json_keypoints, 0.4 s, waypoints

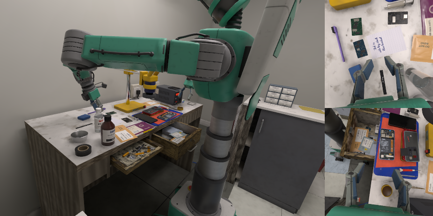R 365 -290 130, 3 52 -85, 100 -6 0, 69. L 625 230 79, 1 -38 -93, -100 -4 1, 31. Base. Camera -168 743 419, 54 -78 -32, -80 -59 10
{"right": {"points": [361.3, -353.1, 232.4, 320.8, -287.7, 130.2, 409.4, -292.7, 130.4]}, "left": {"points": [624.2, 275.2, 189.7, 599.7, 228.7, 78.8, 650.6, 230.8, 78.4]}, "base": [0.0, 0.0, 0.000]}

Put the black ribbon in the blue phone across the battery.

{"right": {"points": [361.2, -352.6, 232.5, 320.7, -287.1, 130.3, 409.3, -292.1, 130.5]}, "left": {"points": [626.1, 319.3, 143.8, 601.3, 274.3, 32.7, 649.3, 274.2, 32.4]}, "base": [0.0, 0.1, 0.000]}
